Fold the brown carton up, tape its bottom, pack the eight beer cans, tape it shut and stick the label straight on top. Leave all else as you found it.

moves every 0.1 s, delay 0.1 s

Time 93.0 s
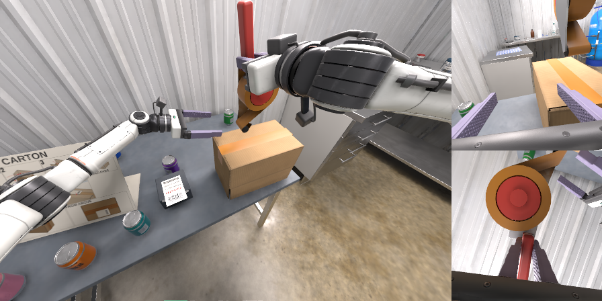C546 R515528357466517592408514463022e610530280 L487590376590526535536500407128e402571281 E500546

R549496519497501509500 L500491500
R549496518496502510500 L499488499
R539503509494510516500 L488473495e484486497
R526512498491521522500 L474456490e472478492
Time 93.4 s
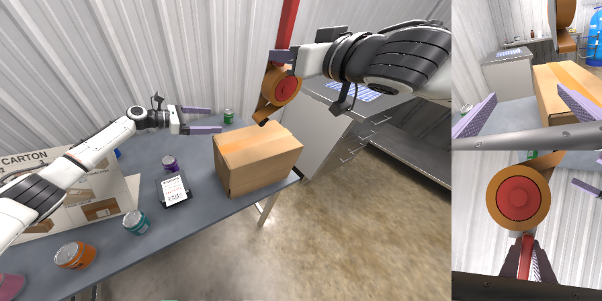C546 R537529364472519594404489473022e621533268 L483580374590526536537500407128e398568281 E500546

R517516491489526525500 L466448487499499501500e468474488
R517517490489527526500 L464451485497498502500e469473486
R520518489489528527500 L459462480492493505500e463467478
R520519488489528527500 L453476474485487510500
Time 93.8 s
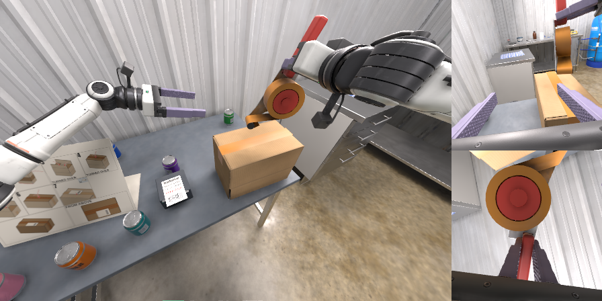C546 R544536361498528596411456511022e615536276 L469563368587532539542496409128e383555273 E500546

R516518487489528527500 L449492470479482514500
R514519487489528526500 L450507468475479516500
R510520486489528526500 L451514468474477517500
R505520485489528526500 L451516467473477518500
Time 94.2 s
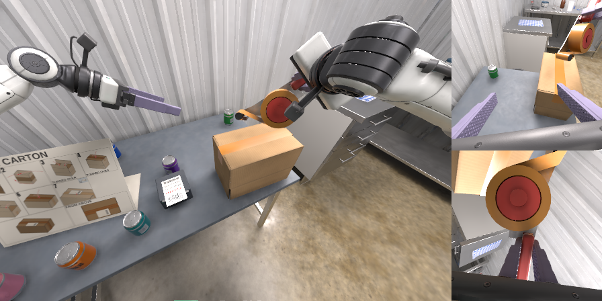C546 R551545355522551583453431555022e606539284 L445564353558568545573480435128e371540260 E500546

R500520483489528527500e484479511 L450515466473477518500e498488496
R495520482489529527500e490465506 L450515465473477518500e500482500
R490518481489530527500e488469506 L451514463473478519500
R483520480488530527500e486475506 L451512462473478519500
